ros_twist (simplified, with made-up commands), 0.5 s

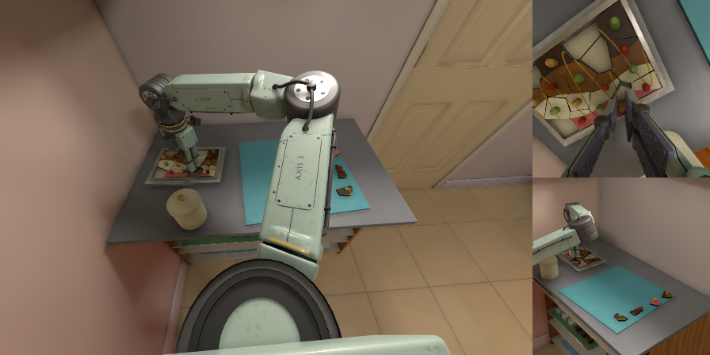R 699 216 69, 0 0 -100, -55 -83 0, 10. Base. Camera 232 -6 541, 63 -4 -77, -7 -100 0

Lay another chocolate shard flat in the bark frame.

twist: {linear: {x: 0.002, y: -0.002, z: -0.019}, angular: {x: 0.00, y: 0.00, z: 0.02}}
gripper: {position: 0.008}
cmd_vel: {linear: {x: 0.000, y: 0.000}, angular: {z: 0.000}}
